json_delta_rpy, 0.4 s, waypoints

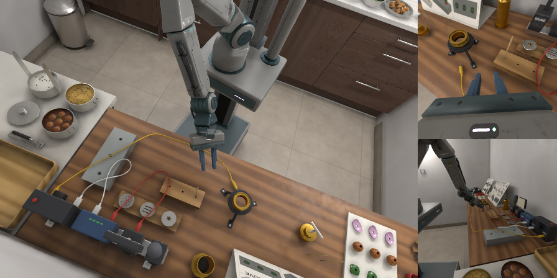R 515 185 90, 51 50 -70, 71 -71 0, 28. Base. Camera 842 254 881, -46 -14 -88, -51 85 14

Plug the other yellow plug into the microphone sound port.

{"arm": {"position": {"x": -34.4, "y": 98.8, "z": -45.8}, "rotation": {"roll": -2.2, "pitch": 2.9, "yaw": 12.1}}, "base": {"forward": -0.1, "left": 0.0, "turn_left": 0.0}}
